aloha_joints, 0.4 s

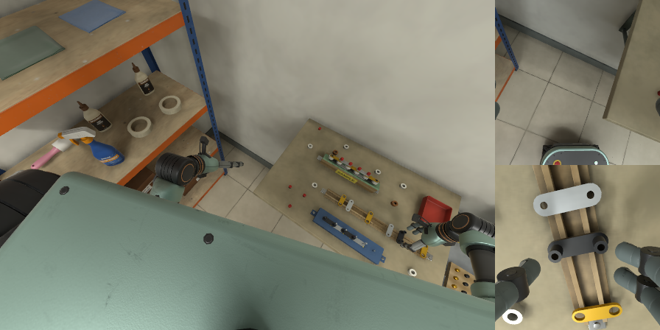R joints -1 44 66 47 -72 12, 371 -568 911, 0 0 -100, 87 -49 0, 61, tips 0 -40 146, 12 39 146, -12 38 146. L joints -28 4 138 12 -72 96, 393 203 1095, 60 -17 -78, -2 -98 20, 126, tips 0 75 145, 12 -74 147, -12 -74 147. Torso joints 945. Base. Camera 112 17 1687, 44 13 -89, 29 -96 0
[-0.492, 0.066, 2.414, 0.210, -1.261, 1.676, 1.00, 0.000, 0.075, 0.145, 0.012, -0.074, 0.147, -0.012, -0.074, 0.147, -0.023, 0.768, 1.159, 0.821, -1.253, 0.211, 0.49, 0.000, -0.040, 0.146, 0.012, 0.039, 0.146, -0.012, 0.038, 0.146, 0.945, 0.000, 0.000, 0.000]

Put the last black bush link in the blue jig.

[-0.493, 0.066, 2.414, 0.209, -1.261, 1.675, 1.00, 0.000, 0.075, 0.145, 0.012, -0.074, 0.147, -0.012, -0.074, 0.147, 0.011, 0.725, 1.084, 0.785, -1.219, 0.172, 0.49, 0.000, -0.039, 0.146, 0.012, 0.038, 0.146, -0.012, 0.039, 0.146, 0.945, 0.000, 0.000, 0.000]
